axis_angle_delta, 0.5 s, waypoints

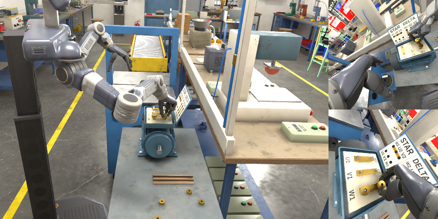R 532 -148 995, -2 1 -100, 88 47 -1, 18, tips 14 31 124, 24 64 125, 6 63 124, -10 42 56, -22 42 51. L 352 88 1182, 0 0 -100, -100 0 0, 96, tips 15 12 123, 21 -106 124, 4 -106 125, -13 -107 122, -28 -104 102. Base. Camera 10 -1350 1631, 36 83 -42, 93 -37 5

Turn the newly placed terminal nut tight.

right position: 0.0 0.2 0.0; rotation: -0.01 0.00 -1.00 57.6; gripper: 0.3; thumb: 0.4 1.4 -0.4; index: -0.1 -0.9 -0.2; middle: 0.0 -0.7 -0.2; ring: 0.0 0.1 0.0; little: 0.0 0.0 0.0
left position: -0.1 0.0 0.0; rotation: -0.72 -0.69 -0.05 0.1
